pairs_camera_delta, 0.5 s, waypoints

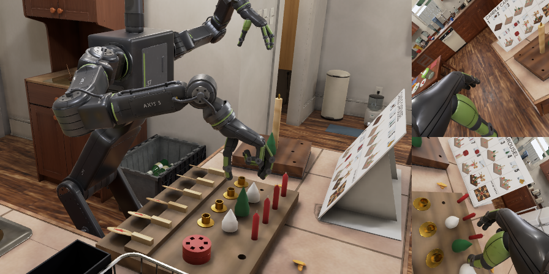R 93 85 944, 1 98 19, 98 -4 18, 62, tips 15 8 125, 24 85 125, 7 85 125, -10 40 66, -21 40 59. L 187 -355 1564, -3 93 37, -91 -18 37, 96, tips 15 12 123, 21 -106 124, 4 -106 125, -13 -107 122, -28 -104 102. Base. Camera 563, 3 -93 -37

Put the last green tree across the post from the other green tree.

R: position x=-4 y=+15 z=-3 rotation rx=-0.4 ry=-0.1 rz=+0.0 grip=+1 thumb thumb_x=+1 thumb_y=-1 thumb_z=-1 index index_x=+0 index_y=+0 index_z=+0 middle middle_x=+0 middle_y=+0 middle_z=+0 ring ring_x=+0 ring_y=+0 ring_z=+0 little little_x=+0 little_y=+0 little_z=+0 | L: position x=+0 y=+0 z=+0 | base forward=+0 left=+0 turn_left=+0.0
